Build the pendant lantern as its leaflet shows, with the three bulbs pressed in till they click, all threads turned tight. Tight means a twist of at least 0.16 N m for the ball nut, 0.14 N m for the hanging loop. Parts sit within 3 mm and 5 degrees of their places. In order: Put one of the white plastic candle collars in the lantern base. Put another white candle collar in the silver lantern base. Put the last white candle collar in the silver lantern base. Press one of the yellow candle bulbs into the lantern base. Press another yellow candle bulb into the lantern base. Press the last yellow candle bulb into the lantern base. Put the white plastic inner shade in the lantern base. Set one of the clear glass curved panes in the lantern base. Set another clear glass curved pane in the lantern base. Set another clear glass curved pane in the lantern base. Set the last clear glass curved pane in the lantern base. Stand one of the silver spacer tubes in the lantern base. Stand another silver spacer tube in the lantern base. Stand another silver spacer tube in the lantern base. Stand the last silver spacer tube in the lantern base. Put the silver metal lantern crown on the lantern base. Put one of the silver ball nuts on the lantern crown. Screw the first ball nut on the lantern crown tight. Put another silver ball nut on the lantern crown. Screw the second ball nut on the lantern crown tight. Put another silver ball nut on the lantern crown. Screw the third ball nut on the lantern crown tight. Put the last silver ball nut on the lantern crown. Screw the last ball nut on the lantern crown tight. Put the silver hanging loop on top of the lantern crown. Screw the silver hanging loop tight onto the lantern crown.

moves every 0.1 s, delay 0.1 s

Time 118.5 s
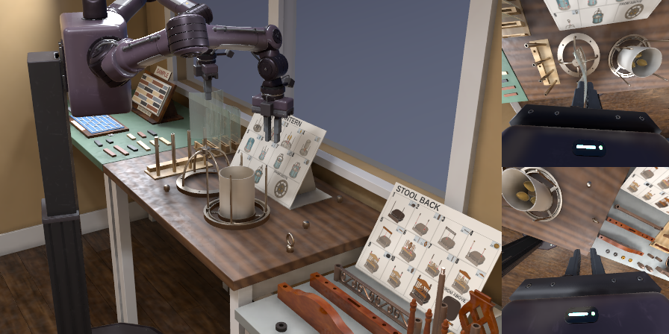C523 R517661682501600500586499450018e462576634 L465663791500600500524500403005e415569838

L503496447500528500500
L503495447499528500500
L503495447499529499500e525491461
L503496446500529499500e523491457
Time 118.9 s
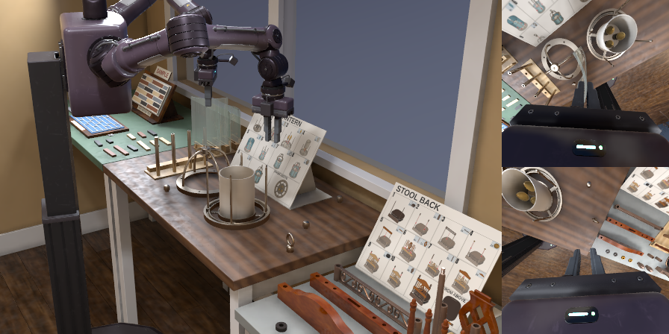C523 R518661682501600500586499450018e462576634 L467661766500600499479499402005e427565822

L502496447500529500500e521494455
L502496447499528500500e519500457
L503496448499528499500e517502457
L502498451500527500500e513501455
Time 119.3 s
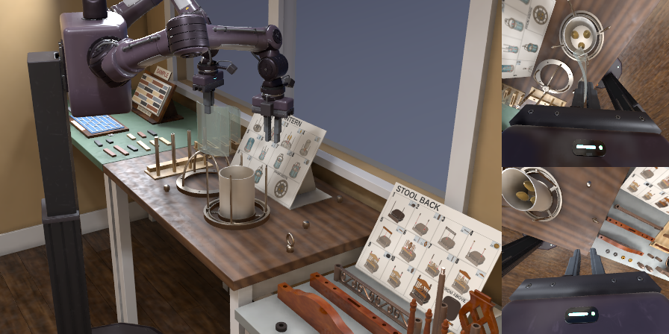C523 R518661682501600500586499450018e462576634 L469660742500600500439499421005e435564802

L501503463500521500500e509502463
L500508477499513499500e506505476
L500506491499506499500
L499502499
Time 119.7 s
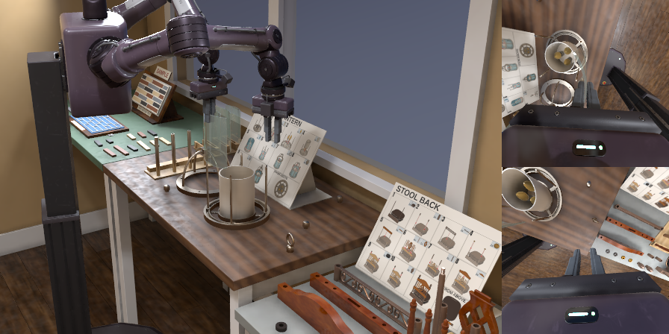C523 R518662682501600500586500450018e462576635 L470663727500600500419500441005e438565791

hold
hold
hold
L498498500
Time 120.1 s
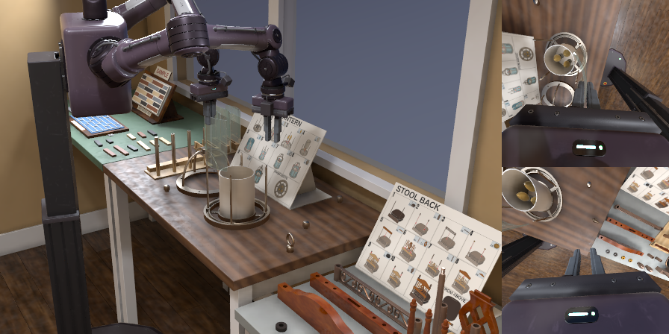C523 R517661683501600500586499450018e462576635 L470663727500600499419499441005e438565790

hold
hold
hold
hold
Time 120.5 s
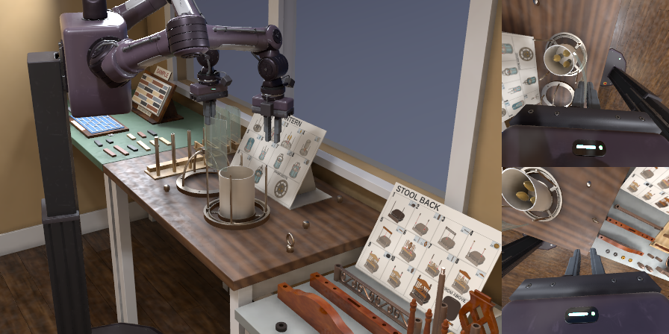C523 R518661682501600500586499450018e462576635 L470663727500600499419499441005e438565791

L498499502
L498499503
L498499503
hold
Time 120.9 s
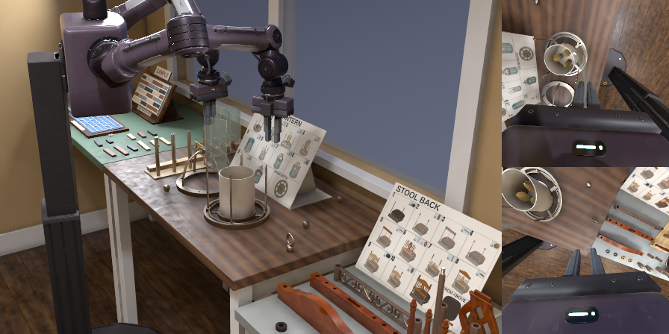C523 R518661682501600500586499450018e462576635 L470663727500600499419499441005e438565791

hold
L499513501
L499529501501500500500
L499540501
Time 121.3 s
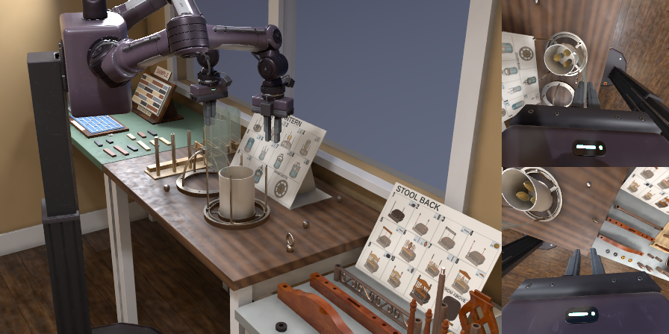C523 R517661682501600500586499450018e462576635 L470665728500600499419499441005e439566791

L499545501
L498547501
L498547501
L498546501
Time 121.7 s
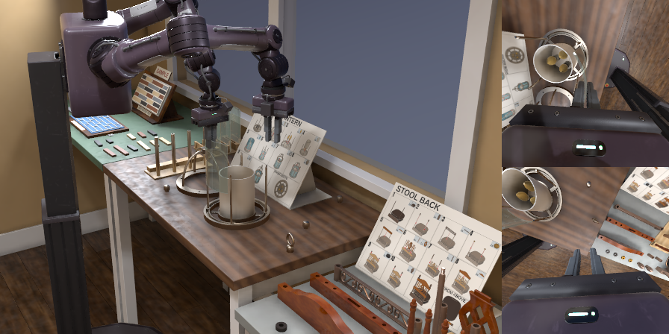C523 R518661682501600500586500450018e462576635 L470686728499600500419500441005e444578787

L498543501e510539496
L497534501e508538502
L498523501e504528502
L499511501
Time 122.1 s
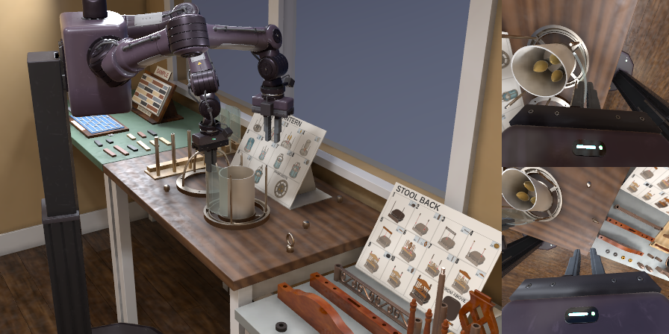C523 R518661682501600500586499450018e462575635 L470705728500600500419500441005e448593786

hold
hold
hold
hold
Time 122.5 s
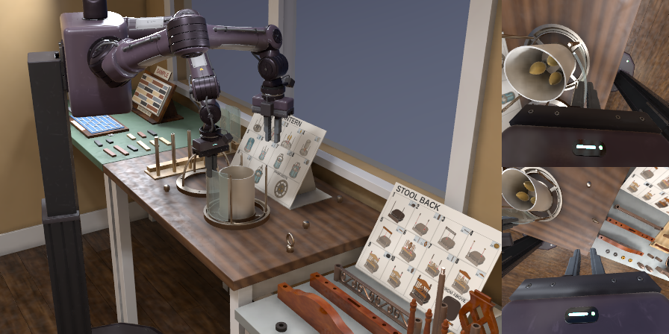C523 R518661682501600500586499450018e462576635 L470708728500600500419500441005e449597786

hold
hold
hold
L498499501
hold
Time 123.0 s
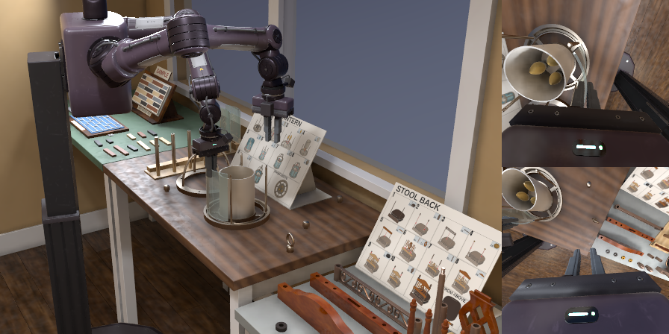C523 R518661682501600500586499450018e462576635 L470708728500600500419500441005e449597786

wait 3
L499501501
L498505500
L498506500499501499500
L498505500
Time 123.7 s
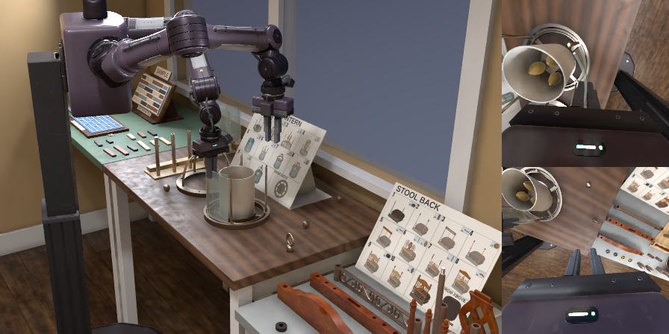C523 R518661682501600500586499450018e462576635 L470710727500600500419500442005e449598786

L498502501
hold
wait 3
L499499500
hold
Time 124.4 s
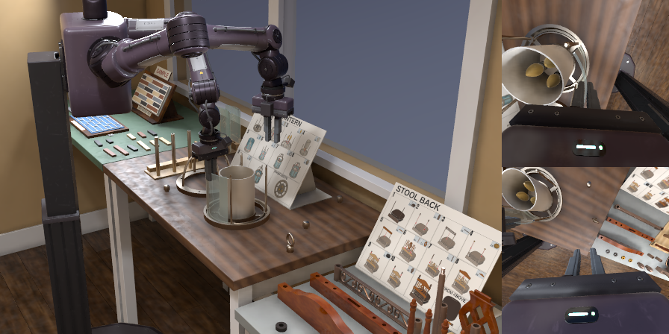C523 R518661682501600500586499450018e462576635 L470711727500600499419500442005e449598786

hold
hold
L499501500
L499503500500500500513e501509501
hold
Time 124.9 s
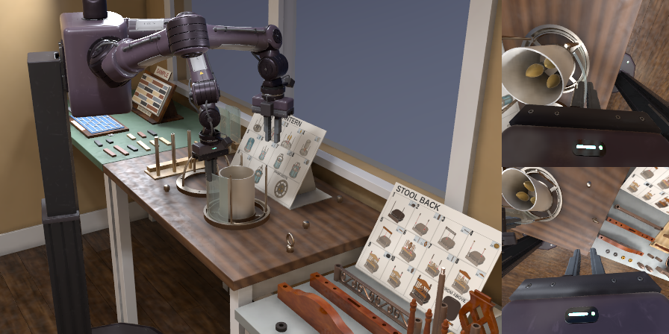C523 R518661682501600500586499450018e462576635 L470712727500600500419500442005e449599785

L499500501
hold
L498499501
hold
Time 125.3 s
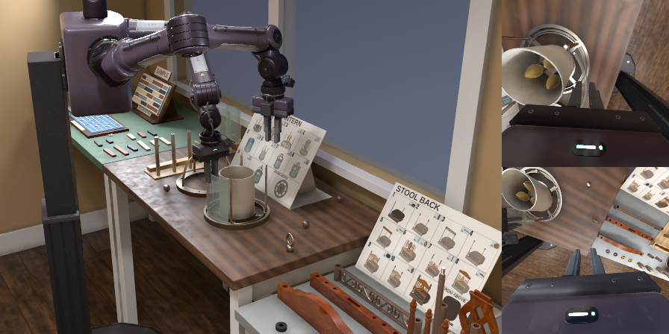C523 R517661682501600500586499450018e462575635 L470712727500600500419500442018e449601786

L499498500
L499490501
L498480501500500500504
L498472501
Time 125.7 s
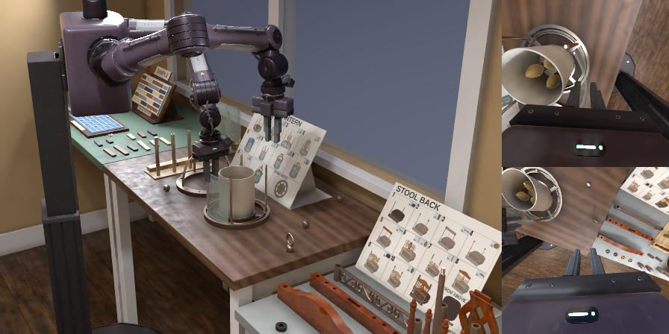C523 R518661682501600500586500450018e462575635 L470709727500600500419500442018e449598787

L498468501
L499472501
L499479500
L498488500
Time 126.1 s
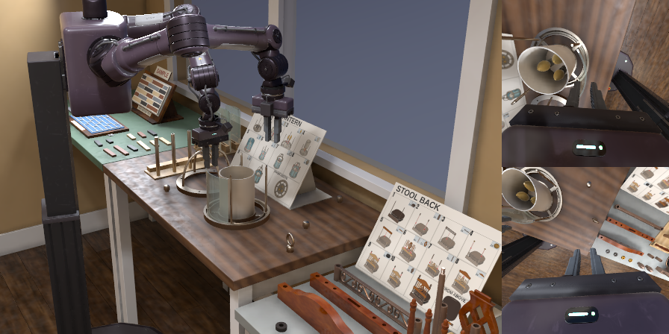C523 R517661682501600500586499450018e462575635 L470698727500600500419500442022e448592789

hold
hold
hold
hold
hold
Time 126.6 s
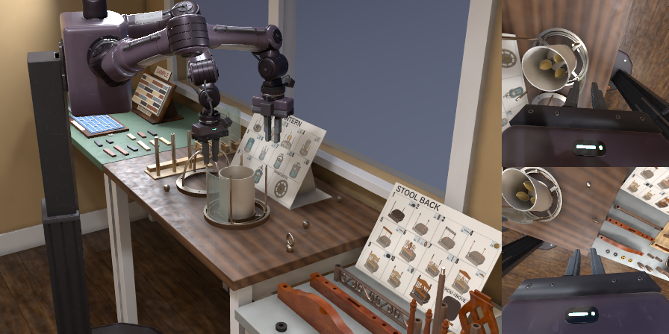C523 R518661682501600500586499450018e462575635 L470695727500600500419500442022e448591789

B502502500
B510508500
B521515500
B530522500
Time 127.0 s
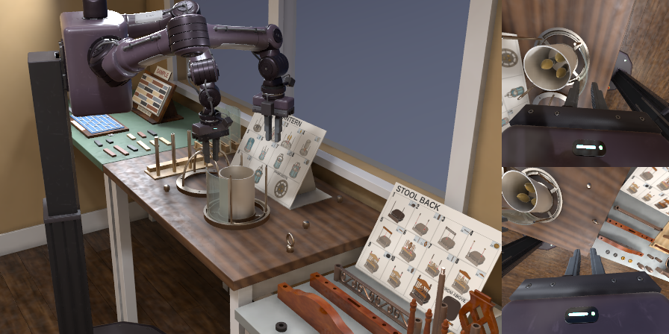C523 R520661685501600501586499449018e466575640 L472695730501600500418501442022e451591794

R503500507499500501500 B535526500
R501500505 B537528500
B535526500
L495498497500500499500 B529522500
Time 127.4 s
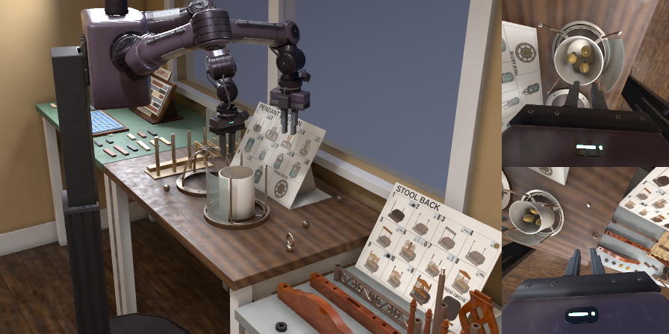C523 R532662702500600499586500450018e475575653 L485696747500600499419499442022e460591806

B520515500
B509507500
hold
hold
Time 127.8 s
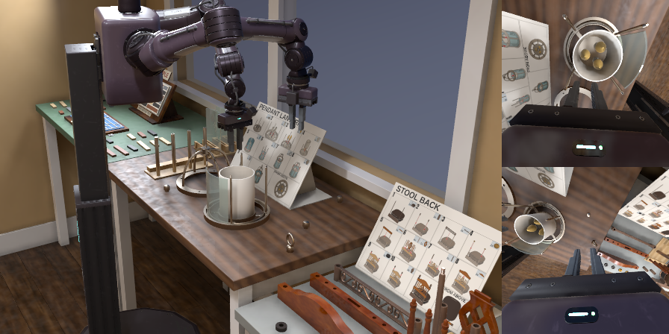C523 R536661709500600500586500450018e481575660 L489695754501600499419500442022e467590815

hold
hold
hold
hold
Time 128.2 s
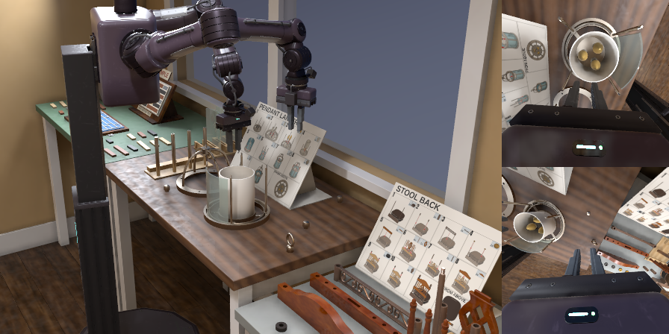C523 R536661708500600500586500450018e481575661 L489695753501600500419500442022e467591815

hold
hold
hold
L497499517
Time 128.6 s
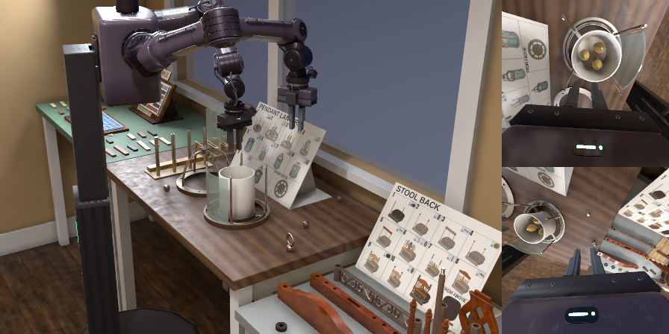C523 R536661708500600500586500450018e481575661 L489695753501600500419500442022e467591815

L496500537
R499499504 L496501550500501500500
L495501556
L494500556500501500500
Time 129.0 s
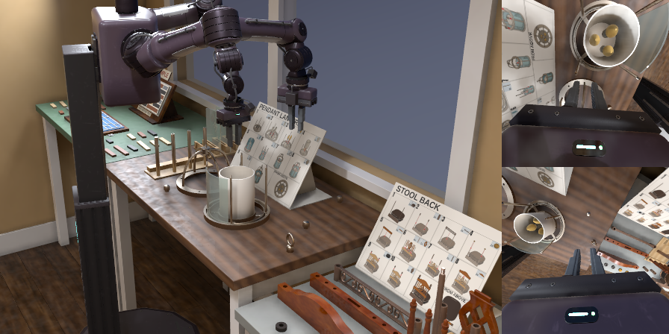C523 R537661709500600500586500450018e482575661 L488696773501600500418501442022e463588832

L493500555
L494500554500501500500
L494500554e477492536
L495500555500501500500
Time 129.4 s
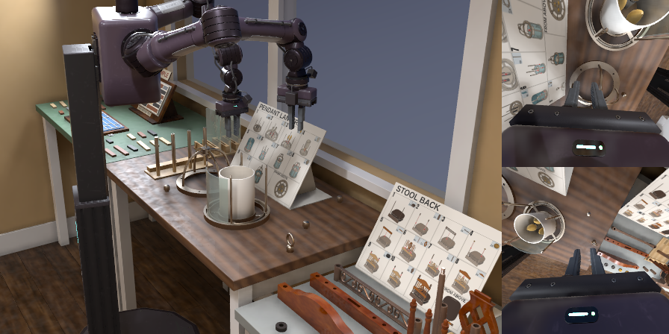C523 R536661708500600500586500450018e481575661 L486696797501600499417500444022e453585851

L495500556500501500500
L494501556e470508535
L494501556500501500500e467518536
L494500556e467516531
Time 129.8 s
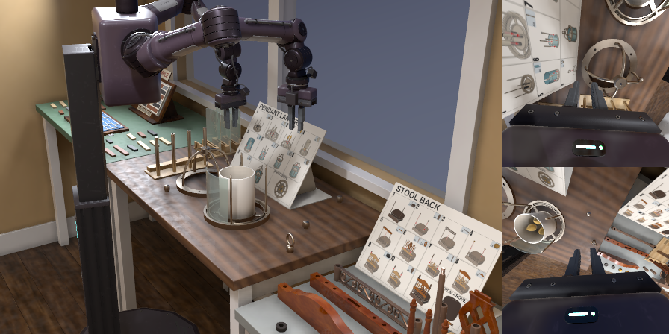C523 R536661709500600500586500450018e481576661 L484697822501600499417500445022e439587868

L494500556501501500500e468512525
L494501555e469512521
L495501554501501500500e472513517
L495500555e475510513
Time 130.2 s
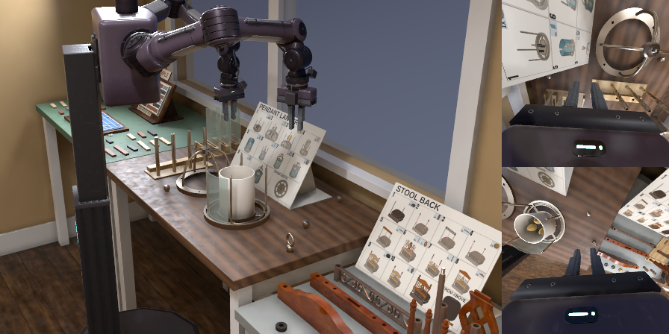C523 R536661709500600500586500450018e481576661 L482697844501600499416500446022e427591876

L494500555500501501500e478505510
L495500555500501500500e483509507
L495500555501501500500e485509506
L494501554501501500500e491504503
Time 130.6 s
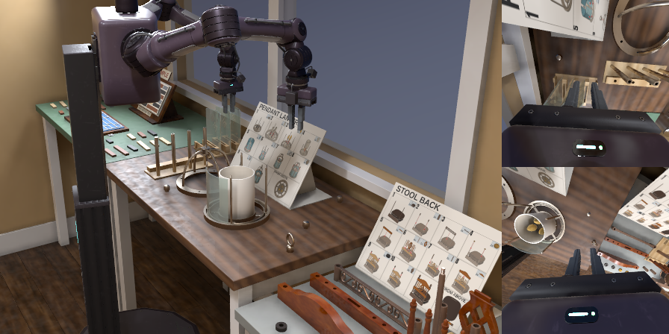C523 R536661709500600500586500450018e481575661 L481697869500600500415500447022e416595882

L495500554500501500500
L496502554500501500500
L495505551501501500500
L496507539
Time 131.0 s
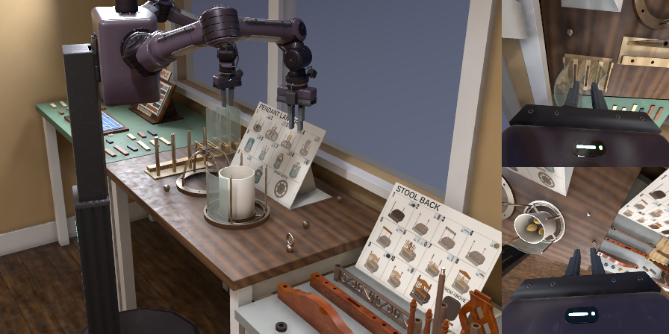C523 R536661709500600500586500450018e481575661 L479699896500600499414500449022e412597883

L497508526
L498505513
hold
hold
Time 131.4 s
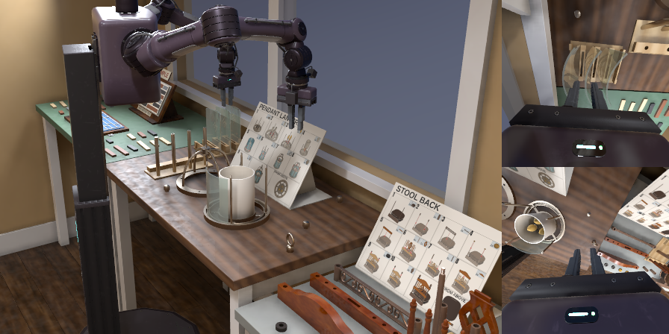C523 R536661709500600500586500450018e481575661 L478702904500600500414500449022e414598883

hold
hold
hold
hold
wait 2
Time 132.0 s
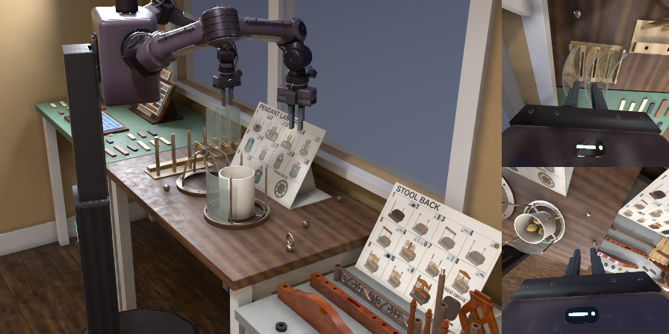C523 R536661709500600500586500450018e481575661 L478701903500600500414500449022e414598883

L499499498
hold
L499499498
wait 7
L498510499500501500500
